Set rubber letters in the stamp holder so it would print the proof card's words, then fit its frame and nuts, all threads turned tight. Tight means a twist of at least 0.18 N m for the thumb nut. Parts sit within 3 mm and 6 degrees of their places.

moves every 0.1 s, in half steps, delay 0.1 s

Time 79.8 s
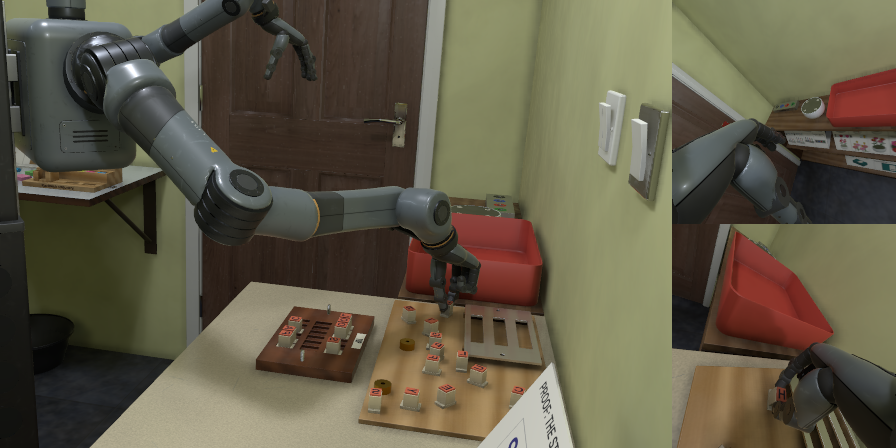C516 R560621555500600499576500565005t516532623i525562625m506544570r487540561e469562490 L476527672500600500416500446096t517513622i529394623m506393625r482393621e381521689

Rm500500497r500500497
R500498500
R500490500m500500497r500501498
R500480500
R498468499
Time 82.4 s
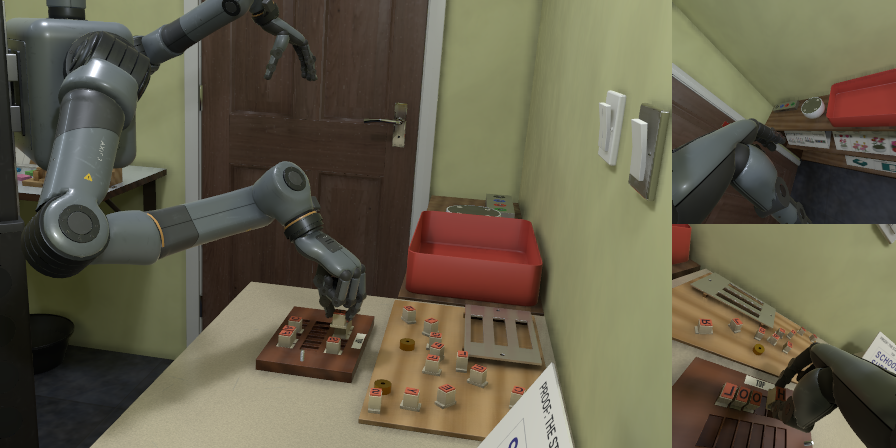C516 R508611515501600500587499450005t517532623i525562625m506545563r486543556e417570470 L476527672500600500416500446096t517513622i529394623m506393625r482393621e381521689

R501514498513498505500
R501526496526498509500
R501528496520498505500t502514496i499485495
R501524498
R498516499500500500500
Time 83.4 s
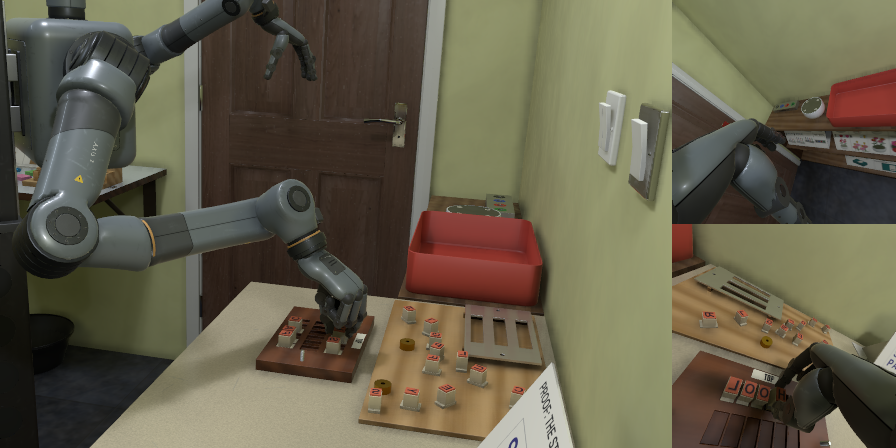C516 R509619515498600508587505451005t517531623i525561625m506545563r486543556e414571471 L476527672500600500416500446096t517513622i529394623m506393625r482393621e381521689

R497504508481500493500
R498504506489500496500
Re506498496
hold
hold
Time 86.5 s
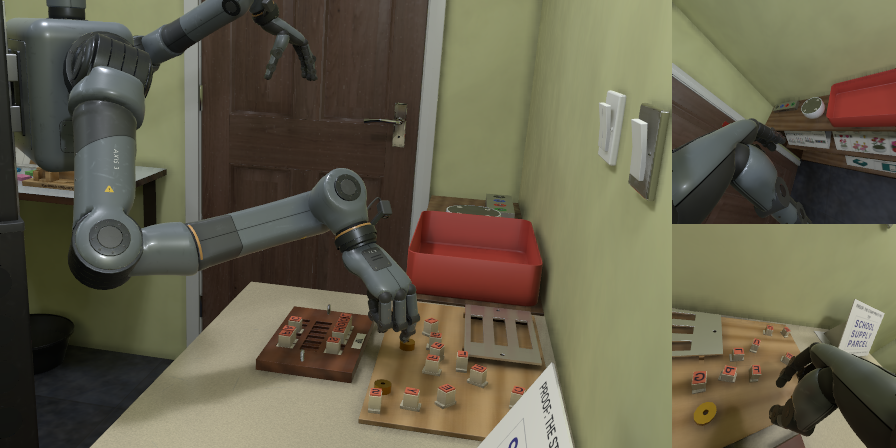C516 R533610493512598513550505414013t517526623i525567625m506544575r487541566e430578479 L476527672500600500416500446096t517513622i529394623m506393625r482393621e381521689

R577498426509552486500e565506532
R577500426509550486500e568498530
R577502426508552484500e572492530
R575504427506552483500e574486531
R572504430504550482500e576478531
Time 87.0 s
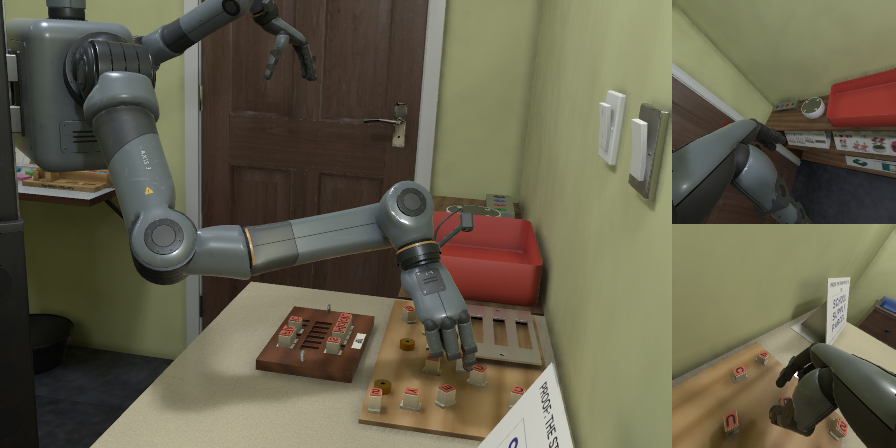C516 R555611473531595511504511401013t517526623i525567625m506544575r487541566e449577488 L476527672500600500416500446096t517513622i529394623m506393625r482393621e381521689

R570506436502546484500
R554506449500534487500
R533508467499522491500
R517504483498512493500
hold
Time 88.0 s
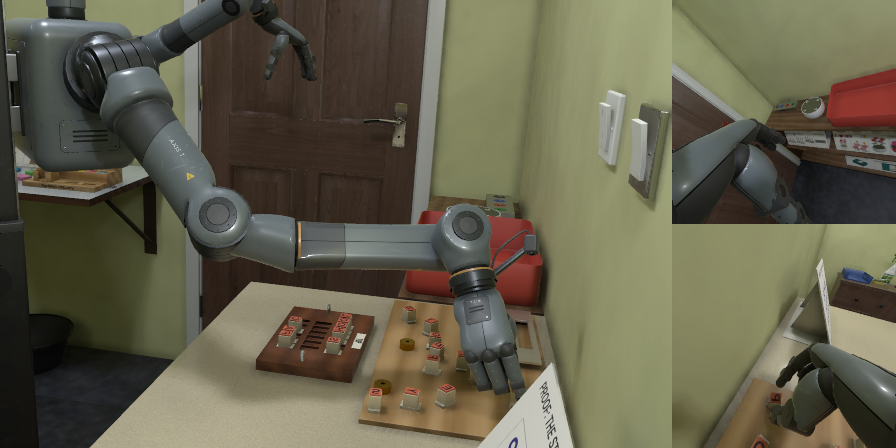C516 R568616459542591503478513403013t517526623i525567625m506544575r487541566e464570495 L476527672500600500416500446096t517513622i529394623m506393625r482393621e381521689

R501532496
R498524499
R500514500t500502500i500497500
R499506502t500505500i500495500
Ri500495500
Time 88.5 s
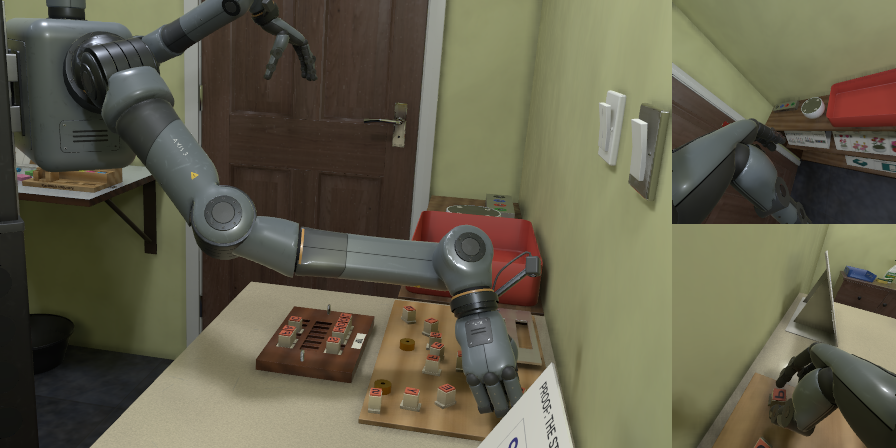C516 R568621459542591503478513403010t517527623i525564625m506544575r487541566e465571496 L476527672500600500416500446096t517513622i529394623m506393625r482393621e381521689

Rt500504500i500494500
Rt500503500i500494500
Rt500504500i500494500
Rt501504499i500495498
Rt501511497i499490496m500499497r500500497
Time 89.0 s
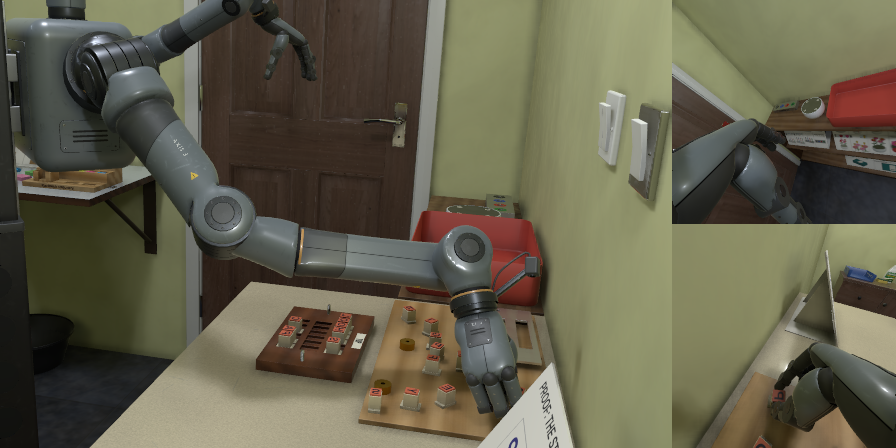C516 R568621459542591503478513403005t517530624i525559626m506544575r487541566e465571496 L476527672500600500416500446096t517513622i529394623m506393625r482393621e381521689

Rt502516495i499485493
Rt502515495i499486494m500500497r500500497
Rt503516495i499484494m500500497r500500497
Rm500500497r500500497
Rm500500497r500500497
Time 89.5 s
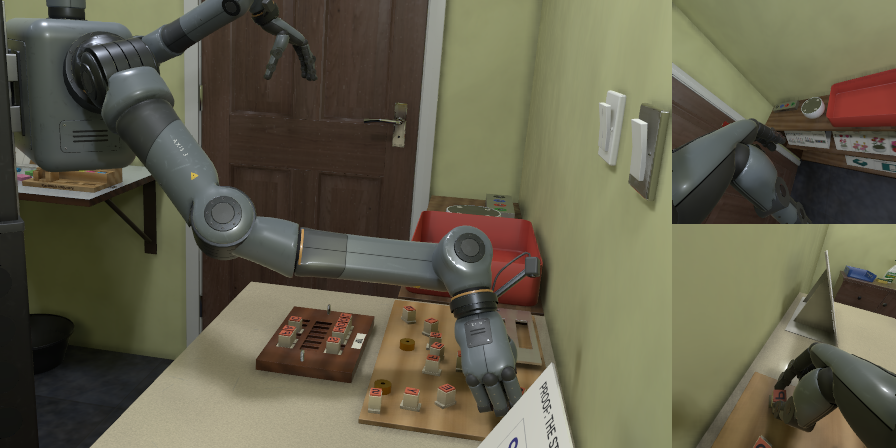C516 R568621459542591503478513403003t515532623i525559625m506544570r487541562e465571496 L476527672500600500416500446096t517513622i529394623m506393625r482393621e381521689

hold
R500498500m500500497r500501497
R500490500
R500480500
R498468499m500500497r500501498
R497460501500498500500
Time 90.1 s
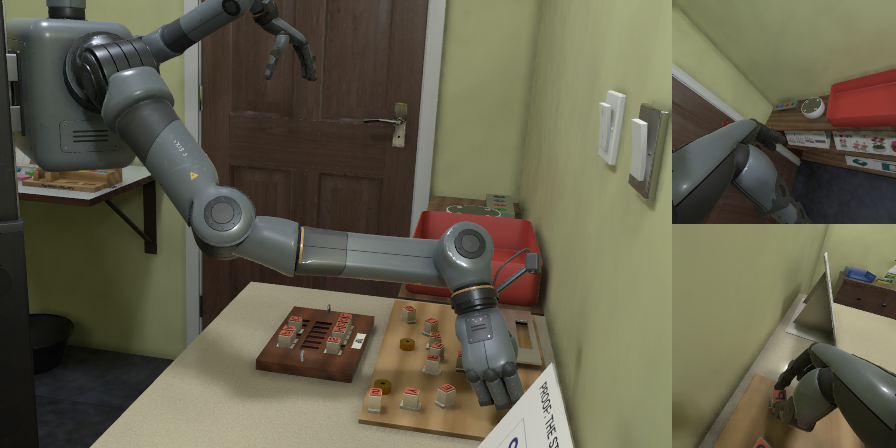C516 R568618459542591503478513403003t515532623i525558625m506544566r487542558e464570495 L476527672500600500416500446096t517513622i529394623m506393625r482393621e381521689

R488468511500484500500
R472482524500466500500t505516496m500501499e441524462
R453490543500442500500e408530448
R438488556500422500500e387524441
R432488561500414500500e385510440
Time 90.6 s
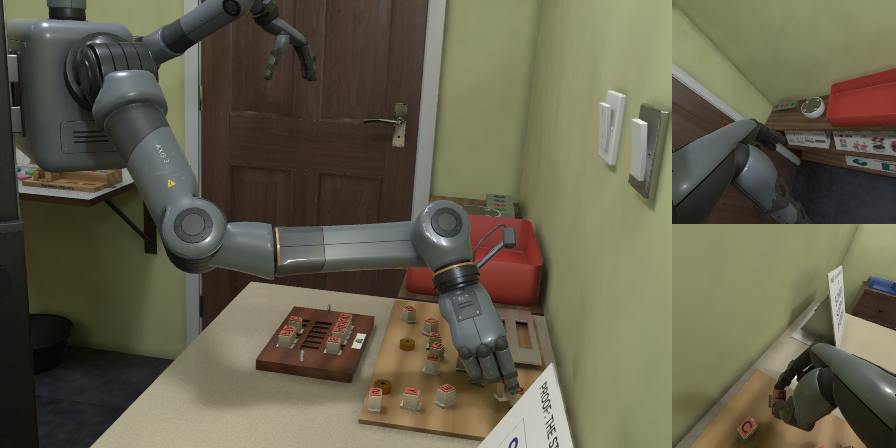C516 R561612466538591516511512401003t516532624i525559625m506545563r486542556e446576484 L477527672499600500416499446096t517513622i529394623m506393625r482393621e381521689

R433492563502414501500e399494443
R435494564502412501500e411478445
R436496566502412501500e424466445
R436496566502412501500
R434498566502412501500
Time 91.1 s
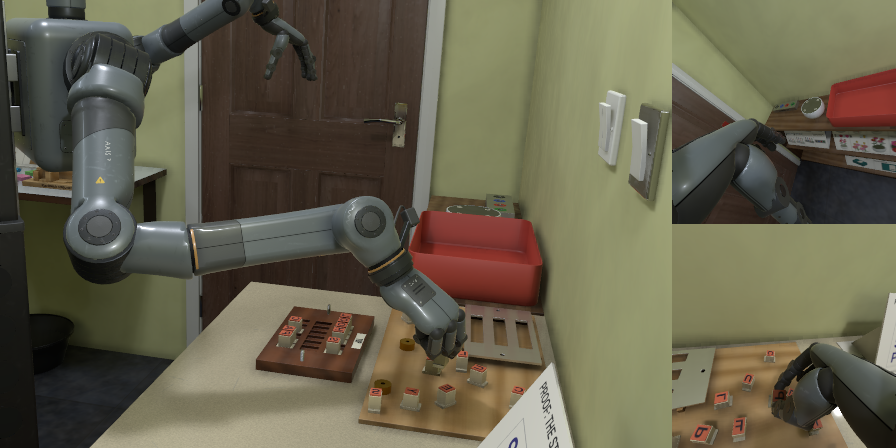C516 R541610485514591539579513441003t516532624i525559625m506545563r486542556e423570469 L476527672500600500416499446096t517513622i529394623m506393625r482393621e381521689

R435498568502412501500
R435498568502412501500
R435498568501412503500
R437500571501412503500
R437502571502412501500
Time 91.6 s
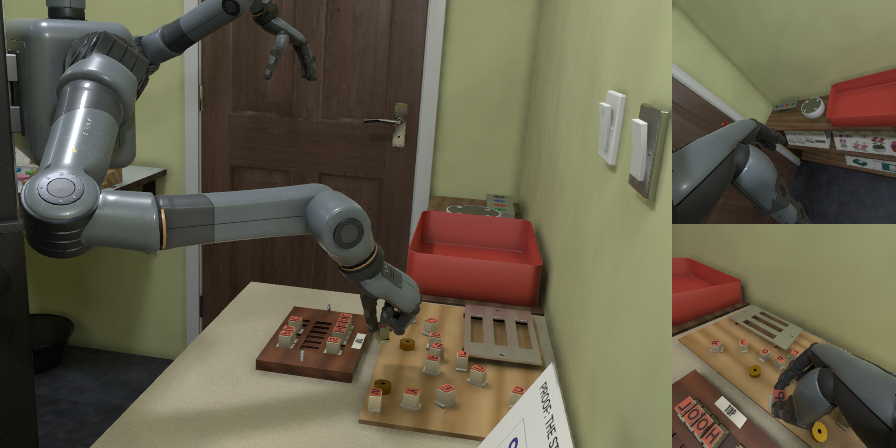C516 R522609503481591536597513518003t516532624i525559625m506545563r486542556e421557460 L476526672500600500416500446096t517513622i529394623m506393625r482393621e381521689

R437502571502412501500
R437504569501416503500
R441506564501422503500
R455506550502440501500
R472506532502460501500
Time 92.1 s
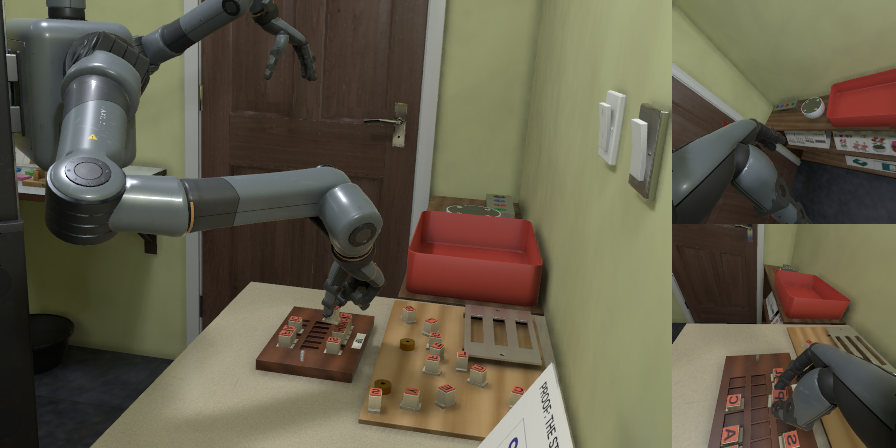C516 R504611520460591513557513581003t516532624i525559625m506545563r486542556e430555460 L476527672500600500416500446096t517513622i529394623m506393625r482393621e381521689

R486504514501480503500
hold
R500500500500500500500
R500500500
R499502502497502501500
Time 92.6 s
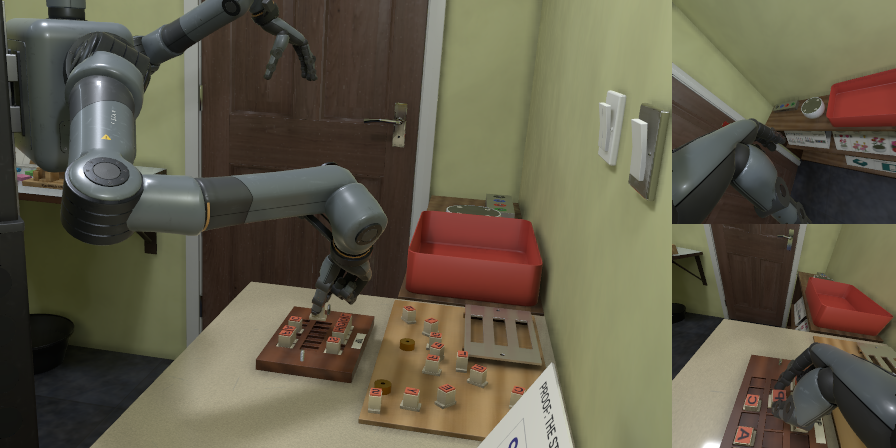C516 R501612523458591508547513587003t516532624i525559625m506545563r486542556e432555460 L476527672500600500416500446096t517513622i529394623m506393625r482393621e381521689

R503514503485508512500
R509524505474514518500
R508526503480512514500
R504524501
R500516500500500500500
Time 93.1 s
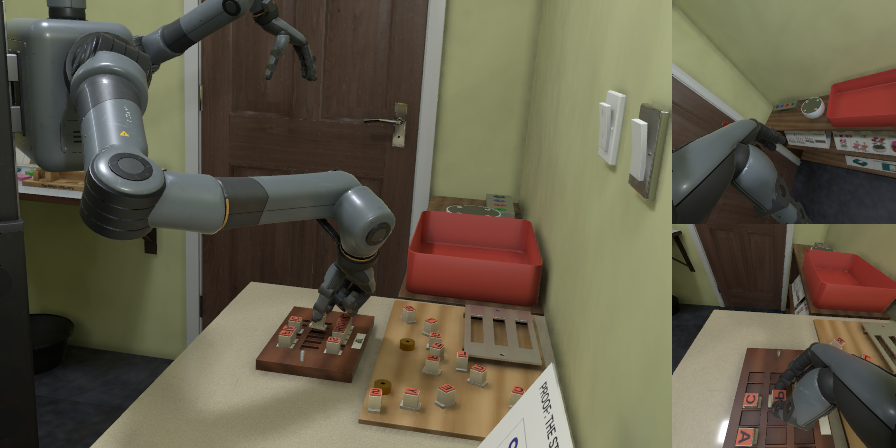C516 R502617524449586500551530581003t516532624i525559625m506545563r486542556e439554462 L477527672500600500416500446096t517513622i529394623m506393625r482393621e381521689

R498510499
R501504503501500498500
R505502504503500497500
R500502500512500489500t505516495
R493504495519500483500
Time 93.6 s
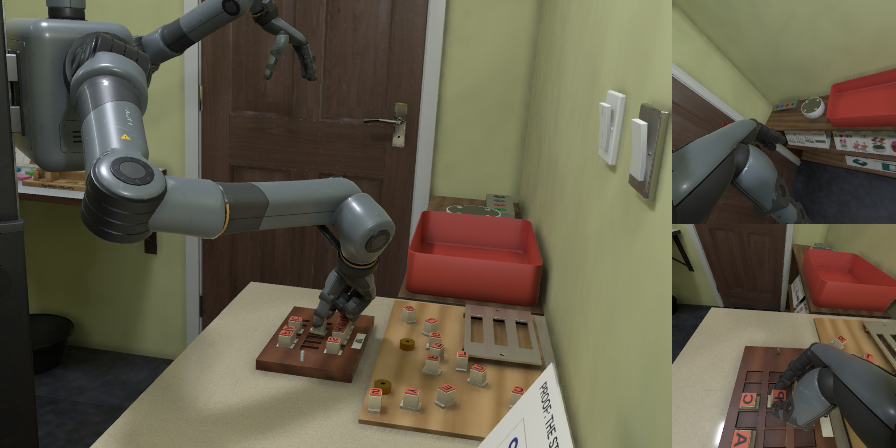C516 R503619524453588504552524582003t516532624i525558625m506545563r486542556e437555462 L476527672500600500416500446096t517513622i529394623m506393625r482393621e381521689

R491506495514500486500
R495506496507500492500
hold
hold
hold
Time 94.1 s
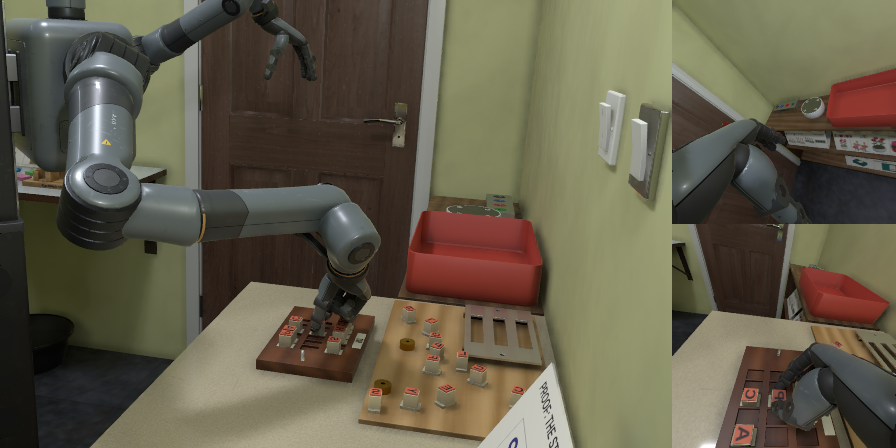C516 R502620523459591510553515583003t517532624i525559625m506545563r486542556e431557461 L476527672500600500416500446096t517513622i529394623m506393625r482393621e381521689

hold
Rt502508498i499492497
Rt500499500i500499500
Ri500501500
Rt500499500i500502500
Rt500498500i500502500
Rt500497500i500502500
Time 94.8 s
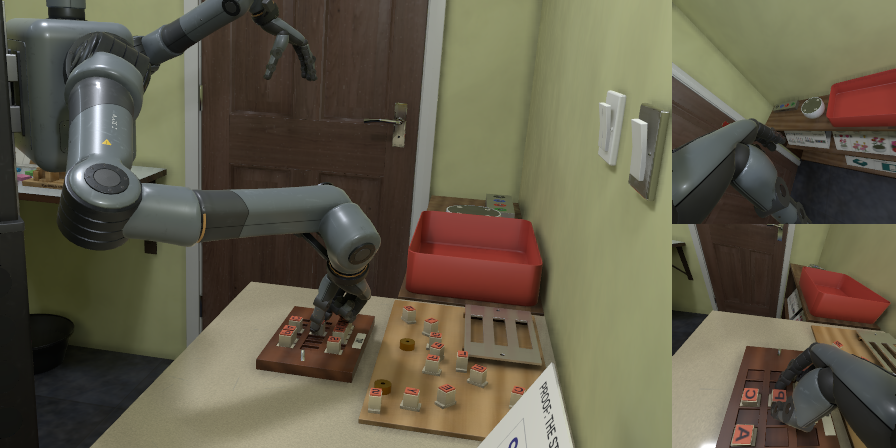C516 R502620523459591510553515584007t516530624i525561625m506545563r486542556e431557461 L476527672500600500416500446096t517513622i529394623m506393625r482393621e381521689

Rt501496500i501504500m500499504r500499504
Rt500499500m500500506r500498506
Rm500501507r500498507
Rt500501500m500500506r500499506
Rm500500505r500500504
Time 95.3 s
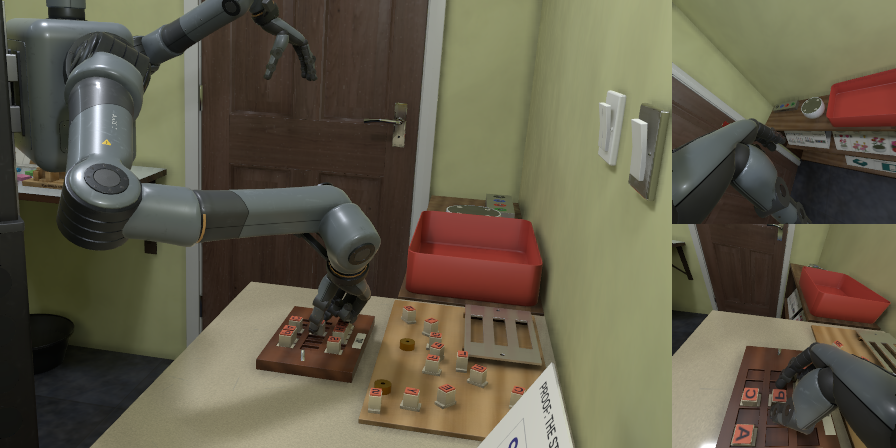C516 R502620523459591510553515583011t516527624i525565625m506545571r487540564e431557461 L476527672500600500416500446096t517513622i529394623m506393625r482393621e381521689

Rm500499504
Ri500499500r500500501
Rr500500501
R500494500
R500484500
R500476500
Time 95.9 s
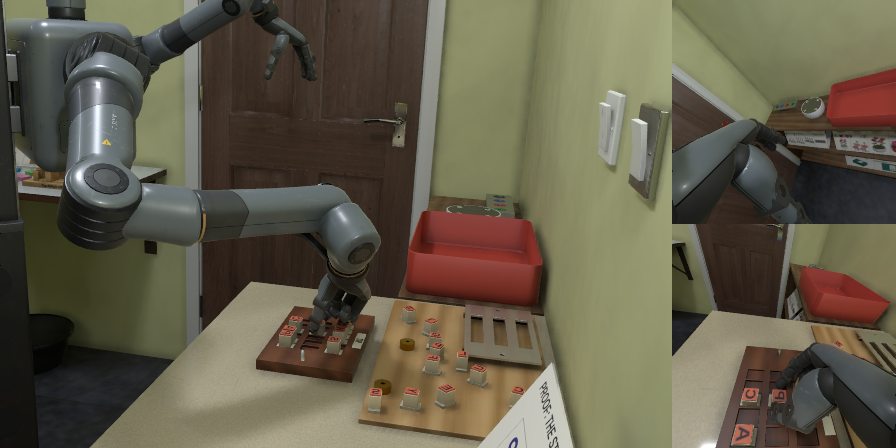C516 R502619523459591510553515583010t517528624i525564625m506544574r487540567e431556461 L476527672500600500416500446096t517513622i529394623m506393625r482393621e381521689

R500472500
R510472495499502497500
R530476487499506491500
R559482476497510484500t500496500i500504500
R590484468493514476500
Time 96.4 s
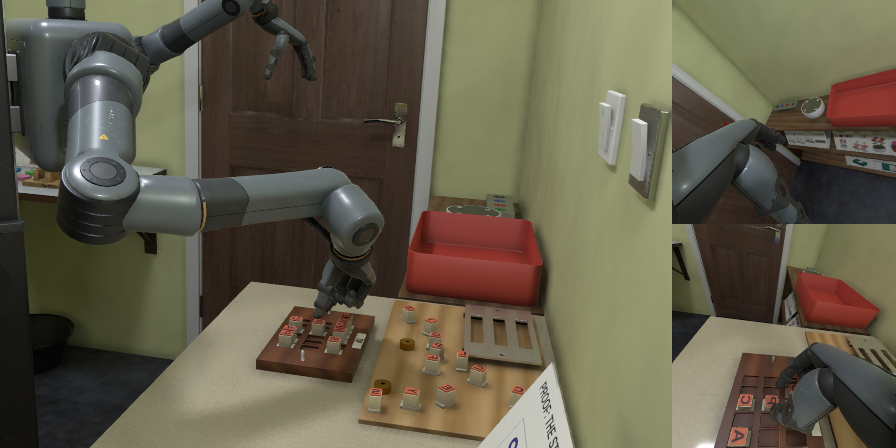C516 R507612521464593510556513582010t517528624i525564625m506544574r487540567e433555460 L476527672500600500416500446096t517513622i529394623m506393625r482393621e381521689

R607486462490518473500
R612490459489520471500
R610498460489518471500
R607502462487518472500
R590506468487516476500
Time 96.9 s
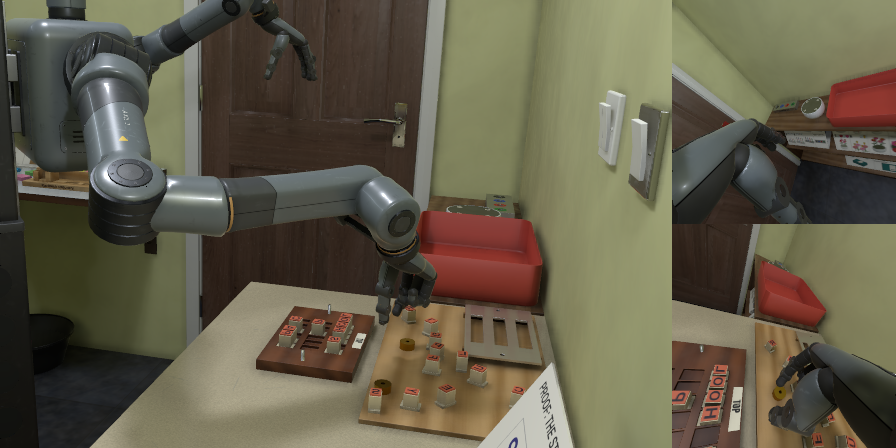C516 R537610511489599506571504570016t516524624i525568625m506544574r487540567e443556465 L476527672500600500416500446096t517513622i529394623m506393625r482393621e381521689

R563510478491512484500
R536510487495506490500
hold
hold
hold
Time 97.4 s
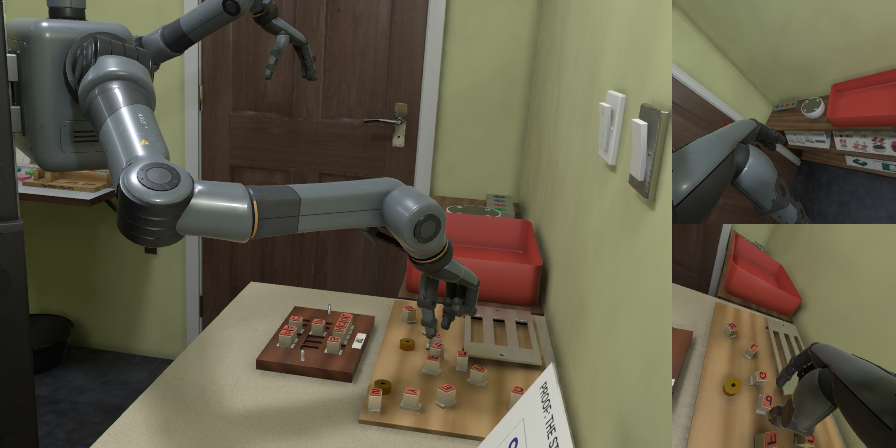C516 R549612507500600500576500565016t516524624i525568625m506544574r487540567e447557467 L476527672500600500416500446096t517513622i529394623m506393625r482393621e381521689

R500500500
R502504501
R501516503500502500500
R501528503
R499534502
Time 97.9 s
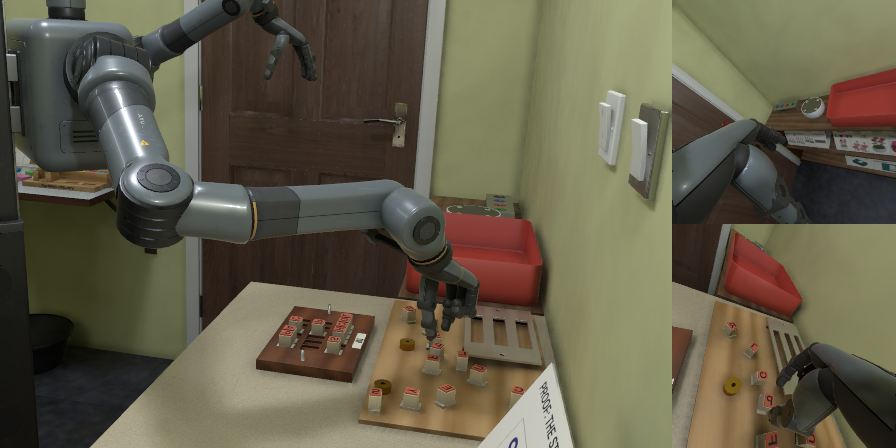C516 R549614507500600500576500565016t516524624i525568625m506544574r487540567e447558468 L476527672500600500416500446096t517513622i529394623m506393625r482393621e381521689

R500534500
R500524500
R500514500t500505500i499495500
Rt500507500i499493500
Rt500507500i499493500
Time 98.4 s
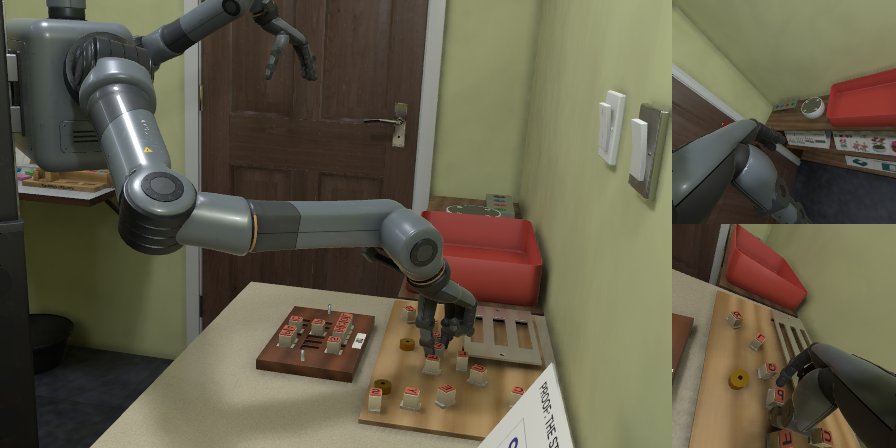C516 R549621507500600500576500565013t517526624i525566626m506544574r487540567e447560469 L476527672500600500416500446096t517513622i529394623m506393625r482393621e381521689

Rt500506499i499492499
Rt501503499i500495498
Rt501508497i499490496m500500499r500500498
Rt502515496i499486495m500500497r500500497
Rt502517495i499485494
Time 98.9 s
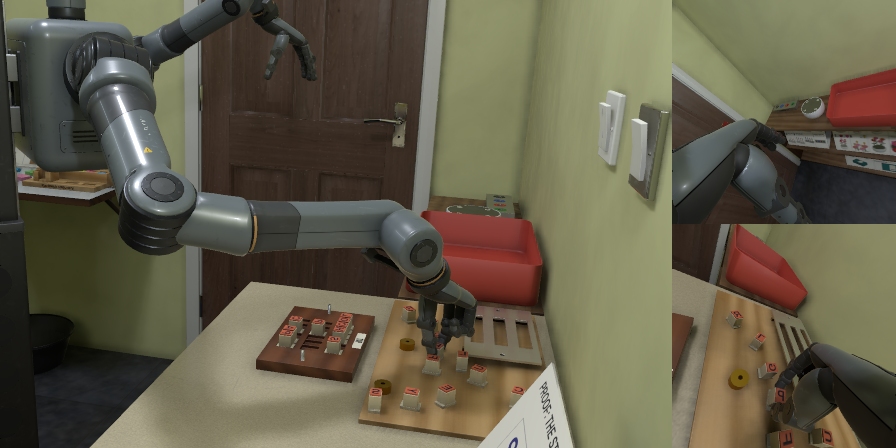C516 R549621507500600500576500565006t516529623i525560625m506544574r487540566e447560469 L476527672500600500416500446096t517513622i529394623m506393625r482393621e381521689

Rm500500497r500500497
Ri499485494m500500497r500500497
Rm500500497
Rt505515495m500500497r500500497
hold
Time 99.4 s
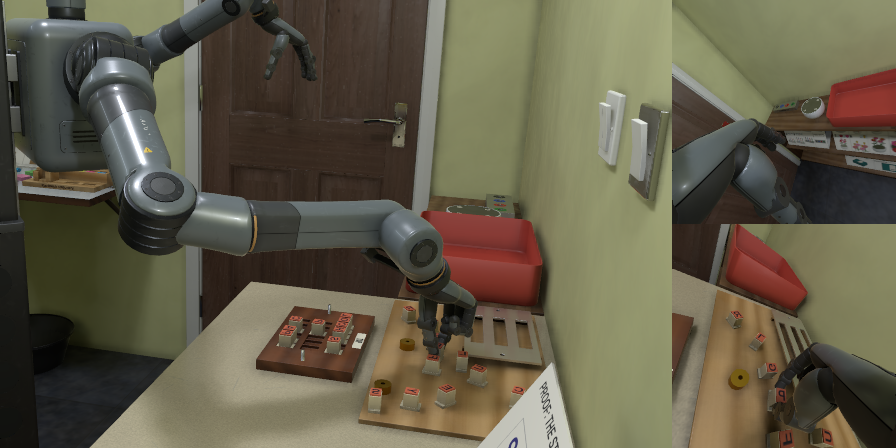C516 R549621507500600500576500565005t514531623i525560625m506544569r487540561e447560469 L476527672500600500416500446096t517513622i529394623m506393625r482393621e381521689

Rt505515496m500500497r500501497
hold
R500492500
R500482500m500501498r500501498
R498468499
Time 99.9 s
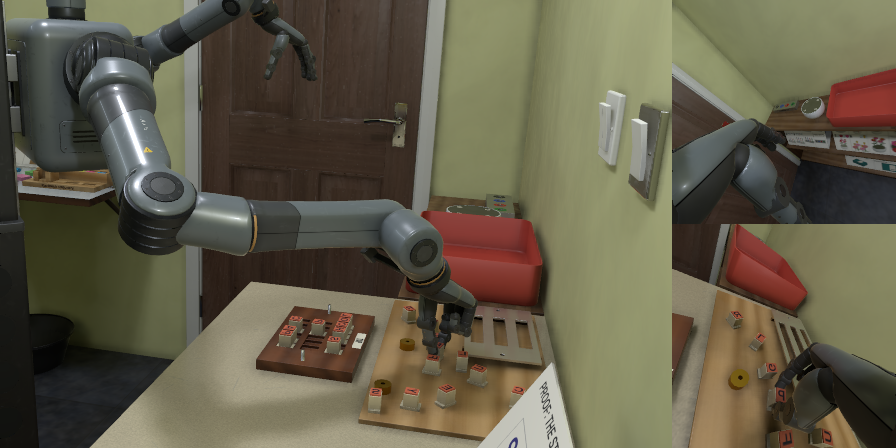C516 R550620507500600500576500565005t516530623i525560625m506544566r487541558e447560469 L476527672500600500416500446096t517513622i529394623m506393625r482393621e381521689

R496458501498504499500
R476464507500516500500
R449478512500534500500
R417486517500556500500
R392486523500572500500
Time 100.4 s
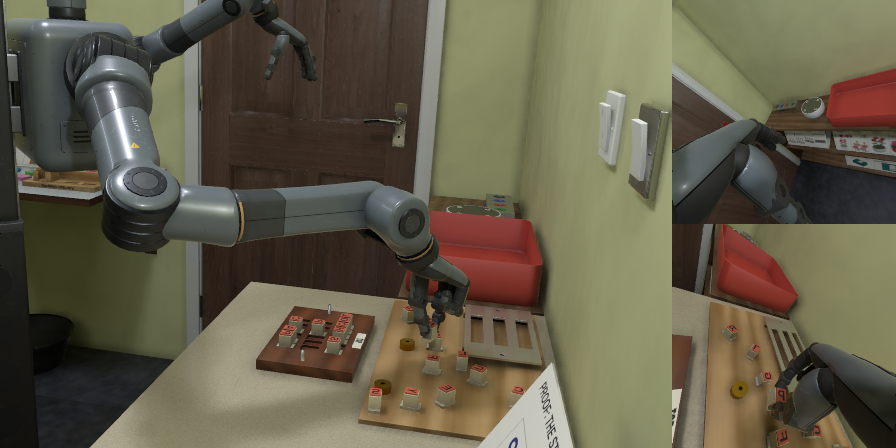C516 R542611509500600500587500549006t516530623i525560625m506545564r486542556e435560464 L477527672499600500416499446096t517513622i529394623m506393625r482393621e381521689

R380488527500582500500
R379492529500586500500
R382500528500586500500
R389506526500580500500
R412510522500562500500
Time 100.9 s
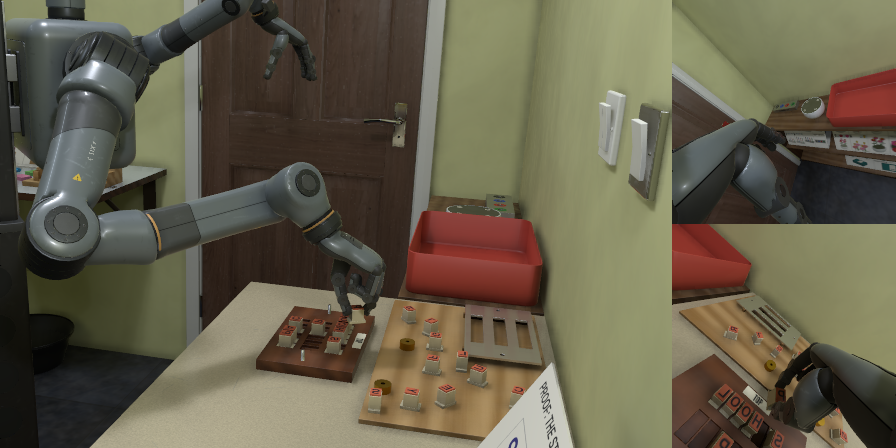C516 R510609515500600500597500474006t516530623i525560625m506545564r486542556e408575476 L476527672499600500416499446096t517513622i529394623m506393625r482393621e381521689

R442512513499540502500
R468512508499522504500
hold
R499504502499500502500
hold
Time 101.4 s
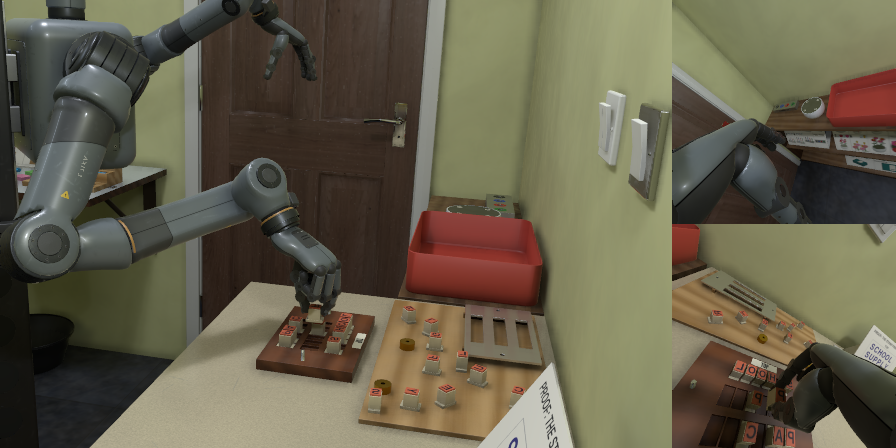C516 R499611518500600500586500449006t516530623i525560625m506545564r486542556e404578481 L476527672500600500416500446096t517513622i529394623m506393625r482393621e381521689

R500502500502500501500
R502514494514504507500
R504528489528508512500
R505530491521506507500
R501524496508502503500
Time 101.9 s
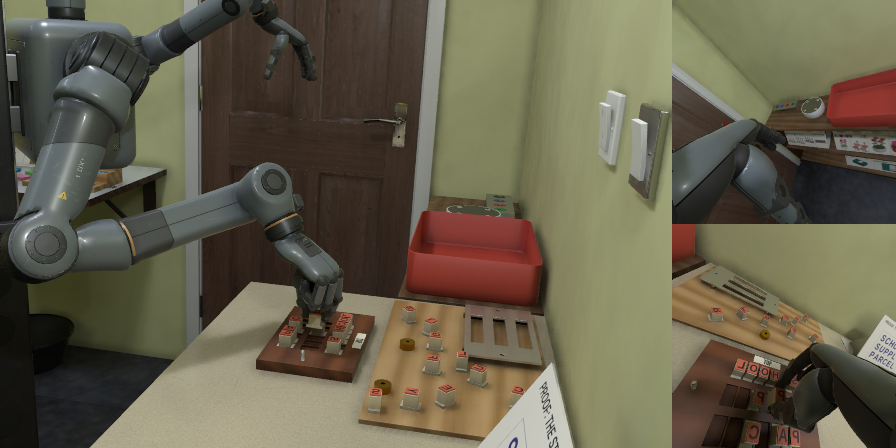C516 R499615517495599513584511447006t516530623i525560625m506545564r486542556e402579483 L476527672500600500416500446096t517513622i529394623m506393625r482393621e381521689

R500516500
R499512502
R501506498498500499500
R502502494496500499500
R503502499487500495500
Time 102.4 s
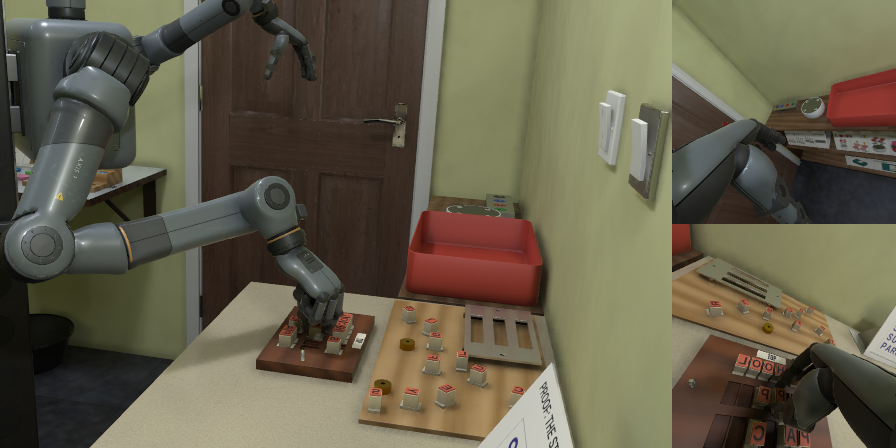C516 R500619517494599513584512447006t516530623i525560625m506545564r486542556e401579483 L476527672500600500416500446096t517513622i529394623m506393625r482393621e381521689

R499504508477500492500
R497506509479500493500
R498504506489500496500t505516495m500500499r500501500
R499502502
hold
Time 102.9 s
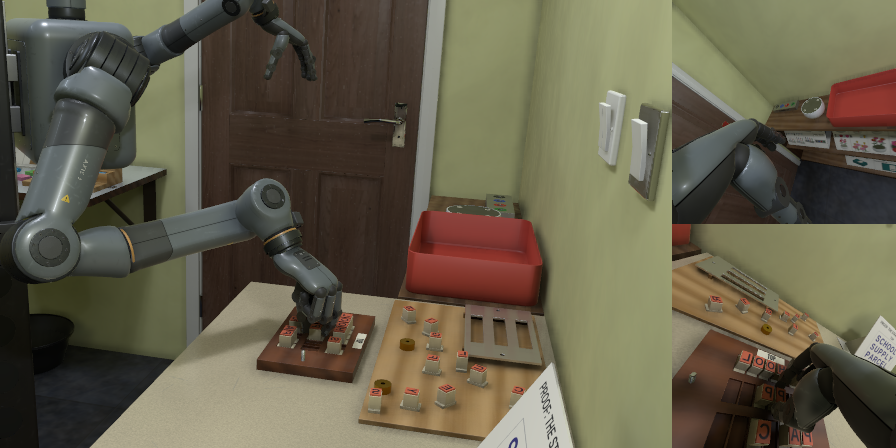C516 R499620517499600500584500446006t516530623i525560625m506545564r486543556e403580483 L476527672500600500416500446096t517513622i529394623m506393625r482393621e381521689

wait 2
Rt502509498i499491497
Rt500501500i500499500
Rt500499500i500501500
Rt500499500i500501500
Rt500498500i500502500
Rt500498500i500503500
Rt501497500
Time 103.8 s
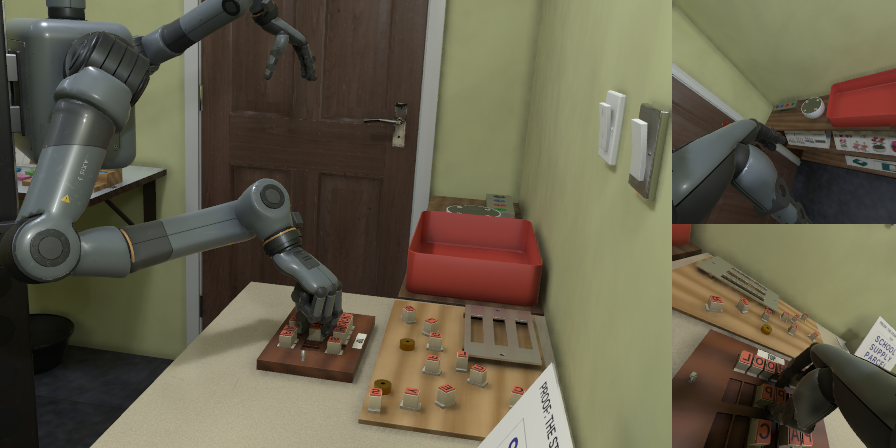C516 R499620517499600500584500446009t516528623i525562625m506545563r486543556e402580483 L476527672500600500416500446096t517513622i529394623m506393625r482393621e381521689

Rt501498500i501503500
Rt501500500i500504500
Rt500501500
hold
hold
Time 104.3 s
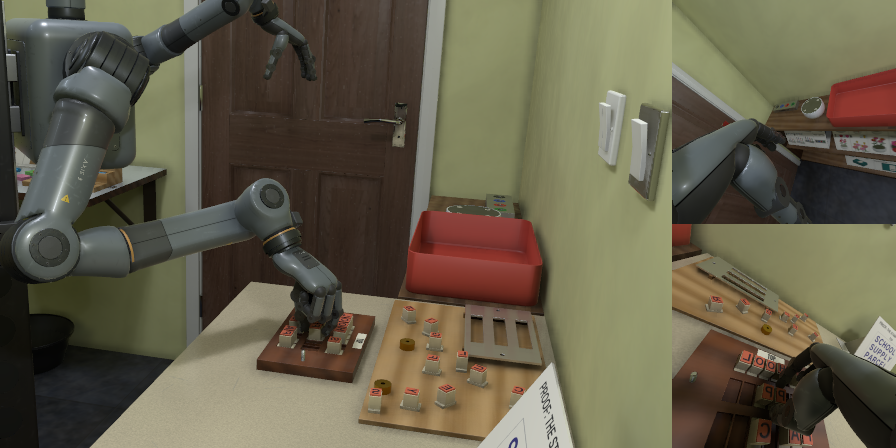C516 R499619518500600500584500446011t517527624i525563624m506545563r486543556e402580483 L476527672500600500416500446096t517513622i529394623m506393625r482393621e381521689

Ri501504501
hold
R501498498
R501490498i501504501
R502480501
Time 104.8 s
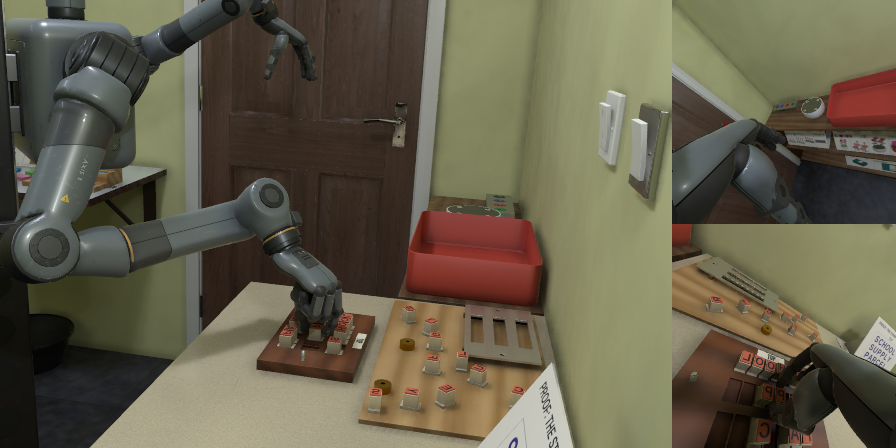C516 R499619517500600500584500446012t516527624i525566625m506545563r486543556e402580483 L476527672500600500416500446096t517513622i529394623m506393625r482393621e381521689

R502472501i500501500m500500502r500499502
R503470492i500499500m500499505r500499504e508496490
R509476474m500498507r500499505
R520484450500496500500t500499500m500499507r500499505
R531486424500494500500m500500506r500499505
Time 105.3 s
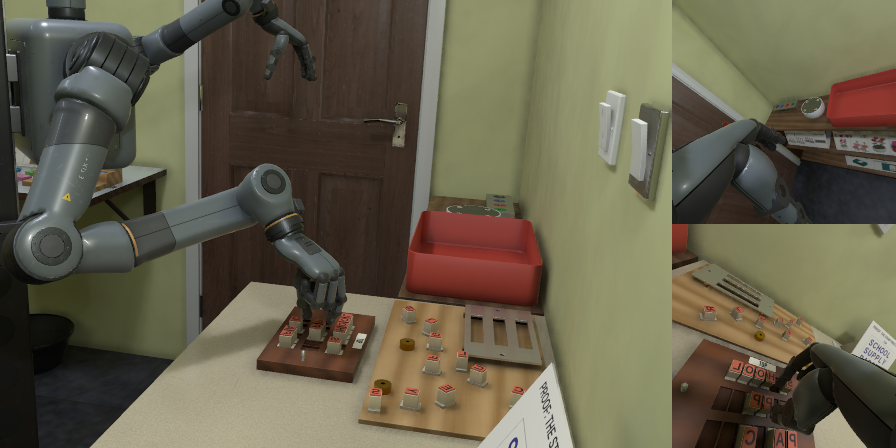C516 R501612514499600500584500446012t516527624i525567625m506543569r487542561e404578481 L476527672500600500416500446096t517513622i529394623m506393625r482393621e381521689

R535488406500494500500i500501500m500501504r500499505e497474467
R537490403501494498500e499472466
R539494403501492498500m500500501r500499502e502474471
R539496403500492500500m500500501e507478475
R538500405498494499500e513478475
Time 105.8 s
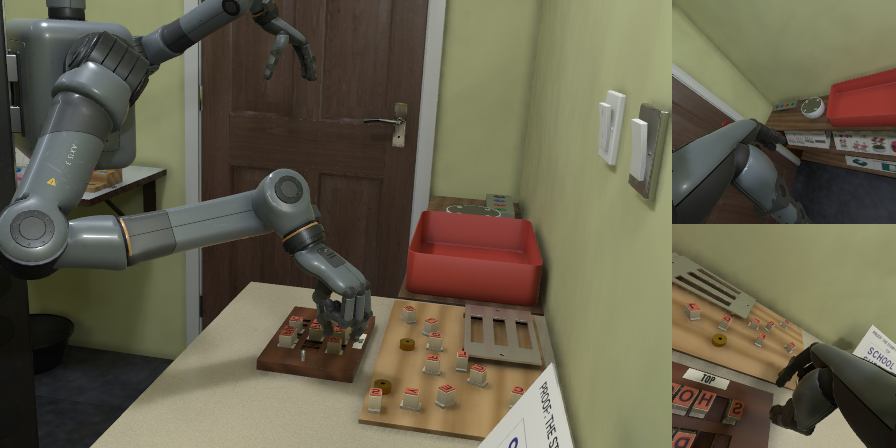C516 R511610488499600501588501452013t516526624i525567625m506544574r487540566e405572472 L476526672500600500416500446096t517513622i529394623m506393625r482393621e381521689

R537504409499494497500e514480478
R533508420501496498500e515484482
R522510444500496500500
R511508468
R505502487
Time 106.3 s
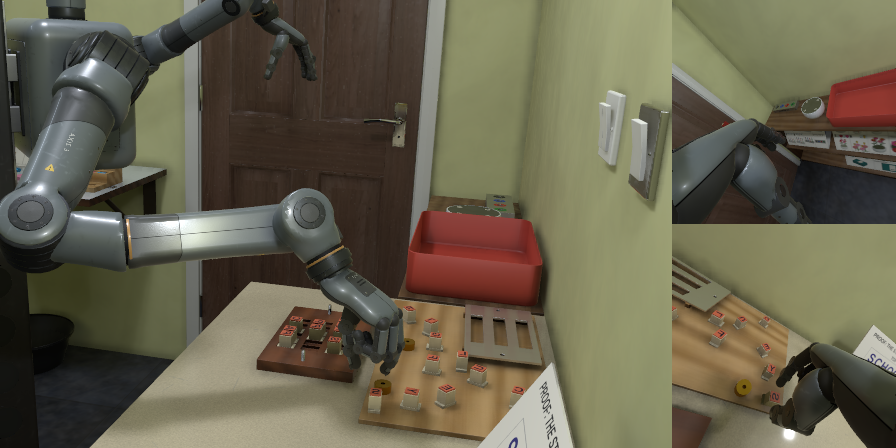C516 R520612468499600501590501457013t516526624i525568625m506544575r487540567e408568468 L476526672500600500416500446096t517513622i529394623m506393625r482393621e381521689

R501500498
hold
hold
R503514499
R507528498
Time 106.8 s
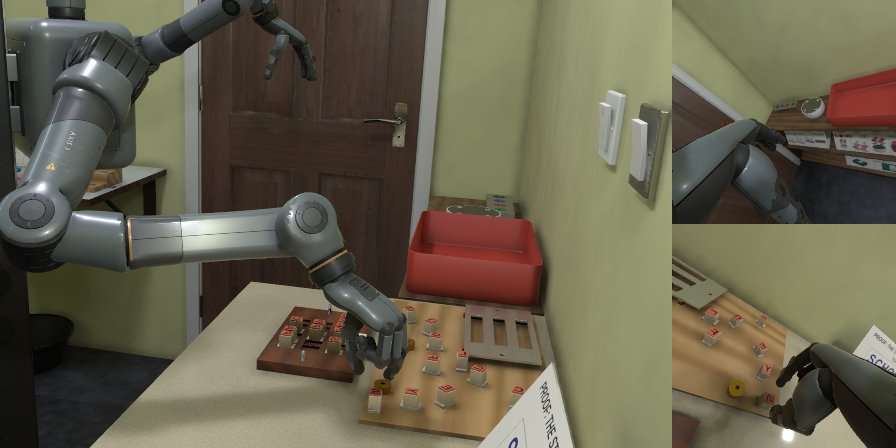C516 R520613467500600500590500456013t516526624i525568625m506544575r487540567e409568468 L476527672500600500416500446096t517513622i529394623m506393625r482393621e381521689

R506534500499500497500
R502532501
R499524502
R500514500t501503500i500496500
Rt500505500i499494500
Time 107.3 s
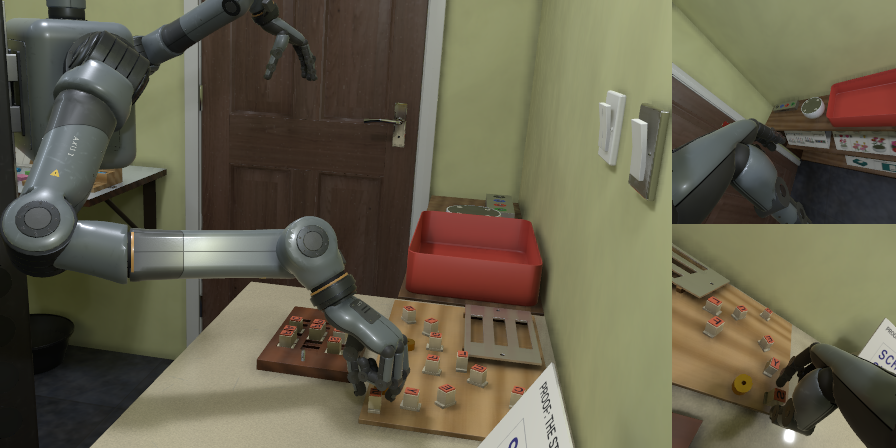C516 R521620467501600500590499456012t516526624i525567625m506544575r487540567e409571471 L476527672500600500416500446096t517513622i529394623m506393625r482393621e381521689

Ri499494500
R498500499t500504500i499494500
Rt500504500i499494500
Rt501500500i500497499
Rt501506498i500493497m500500499r500500499
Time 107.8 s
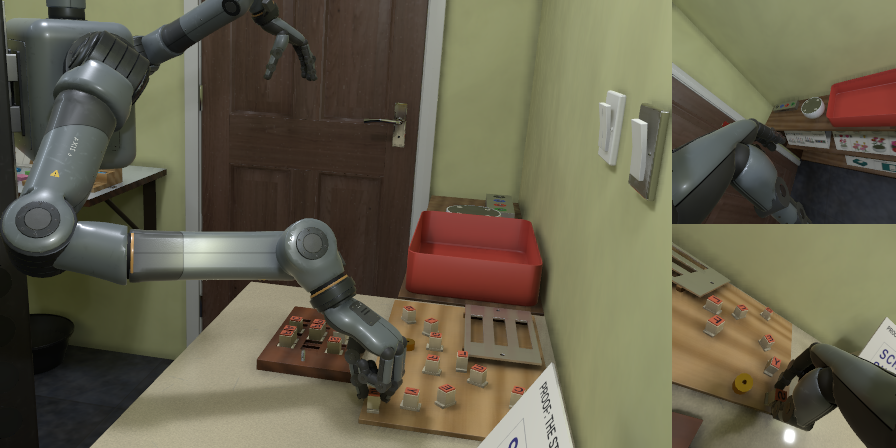C516 R521620467501600500590499456005t516530624i525560626m506544575r487540567e409571471 L476527672500600500416500446096t517513622i529394623m506393625r482393621e381521689

Rt502512496i499488495m500500497r500500497
Rt502517495i499485494
Rm500500497r500500497
Ri499485494m500500497r500500497
Rm500500497r500500497
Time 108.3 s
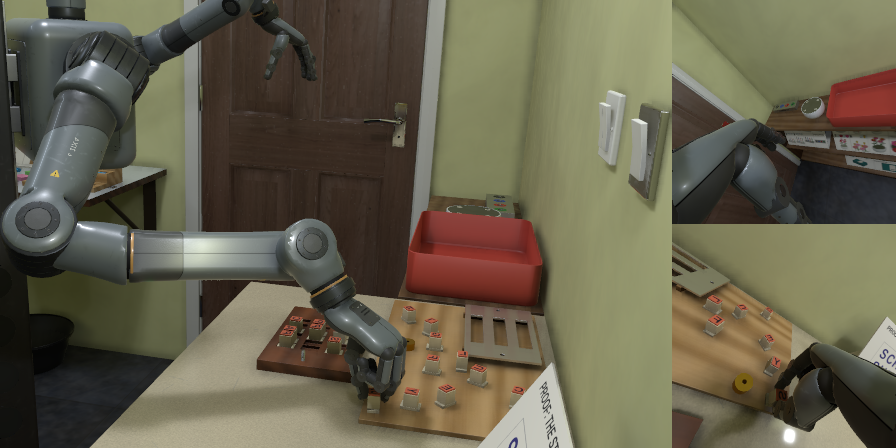C516 R521621467501600500590499456002t515532623i525559625m506544571r487540563e409571471 L476527672500600500416500446096t517513622i529394623m506393625r482393621e381521689

Rm500500497r500500497
hold
R500498500m500500497r500501497
R500492500
R500482500
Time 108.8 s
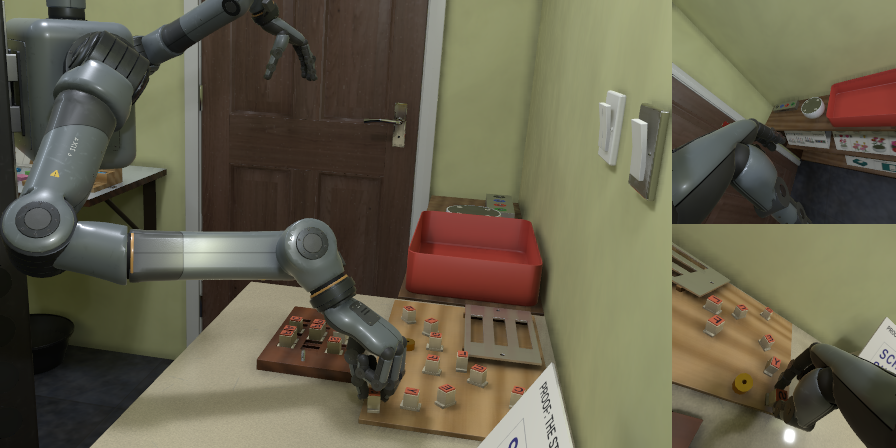C516 R521620467501600500590499456002t515532623i525559625m506544566r487541558e409570470 L476527672500600500416500446096t517513622i529394623m506393625r482393621e381521689

R500468500m500500497r500501499
R499458502500498500500
R491464514500486500500
R482476532500468500500m500501499r500501499
R471484553499444502500
